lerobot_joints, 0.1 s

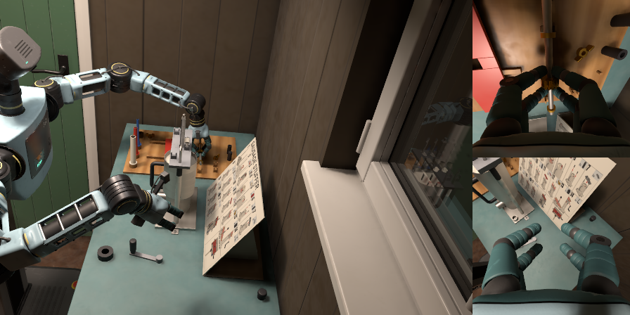R joints 84 74 -59 98 -69 74 -114, 534 -290 1079, 46 54 -71, 76 -64 0, 28, tips 19 -22 131, 19 22 131, -19 22 131, -19 -23 131. L joints 96 45 -108 63 -83 70 17, 620 350 844, 18 0 -98, 98 0 18, 4, tips 19 7 130, 19 -13 131, -19 -11 131, -19 9 130. Torso joints 614. Base. Camera 571 -1144 1870, 11 82 -57, 99 -4 13
{"right_j1.pos": 83.8, "right_j2.pos": 74.5, "right_j3.pos": -58.6, "right_j4.pos": 98.3, "right_j5.pos": -69.3, "right_j6.pos": 74.3, "right_j7.pos": -114.4, "right_grip.pos": 25, "right_thumb_x.pos": 18.7, "right_thumb_y.pos": -22.2, "right_thumb_z.pos": 130.9, "right_index_x.pos": 18.6, "right_index_y.pos": 22.3, "right_index_z.pos": 130.8, "right_middle_x.pos": -18.6, "right_middle_y.pos": 22.2, "right_middle_z.pos": 130.8, "right_ring_x.pos": -18.6, "right_ring_y.pos": -22.6, "right_ring_z.pos": 130.9, "left_j1.pos": 95.6, "left_j2.pos": 44.9, "left_j3.pos": -107.9, "left_j4.pos": 63.1, "left_j5.pos": -83.0, "left_j6.pos": 69.6, "left_j7.pos": 17.4, "left_grip.pos": 4, "left_thumb_x.pos": 18.6, "left_thumb_y.pos": 7.4, "left_thumb_z.pos": 130.0, "left_index_x.pos": 18.6, "left_index_y.pos": -12.7, "left_index_z.pos": 131.0, "left_middle_x.pos": -18.6, "left_middle_y.pos": -11.5, "left_middle_z.pos": 131.0, "left_ring_x.pos": -18.6, "left_ring_y.pos": 9.1, "left_ring_z.pos": 130.0, "t1.pos": 613.7, "forward.pos": 0.0, "left.pos": 0.0, "turn_left.pos": 0.0}

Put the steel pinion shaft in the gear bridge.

{"right_j1.pos": 83.8, "right_j2.pos": 74.6, "right_j3.pos": -58.6, "right_j4.pos": 98.5, "right_j5.pos": -69.3, "right_j6.pos": 74.2, "right_j7.pos": -114.4, "right_grip.pos": 26, "right_thumb_x.pos": 18.7, "right_thumb_y.pos": -22.2, "right_thumb_z.pos": 130.9, "right_index_x.pos": 18.6, "right_index_y.pos": 22.4, "right_index_z.pos": 130.7, "right_middle_x.pos": -18.6, "right_middle_y.pos": 22.9, "right_middle_z.pos": 131.0, "right_ring_x.pos": -18.6, "right_ring_y.pos": -22.6, "right_ring_z.pos": 130.9, "left_j1.pos": 96.7, "left_j2.pos": 46.1, "left_j3.pos": -108.0, "left_j4.pos": 65.7, "left_j5.pos": -83.8, "left_j6.pos": 70.0, "left_j7.pos": 16.2, "left_grip.pos": 0, "left_thumb_x.pos": 18.5, "left_thumb_y.pos": -5.3, "left_thumb_z.pos": 123.7, "left_index_x.pos": 18.6, "left_index_y.pos": 4.2, "left_index_z.pos": 123.7, "left_middle_x.pos": -18.6, "left_middle_y.pos": 4.0, "left_middle_z.pos": 123.8, "left_ring_x.pos": -18.6, "left_ring_y.pos": -4.0, "left_ring_z.pos": 123.4, "t1.pos": 613.8, "forward.pos": 0.0, "left.pos": 0.0, "turn_left.pos": 0.0}
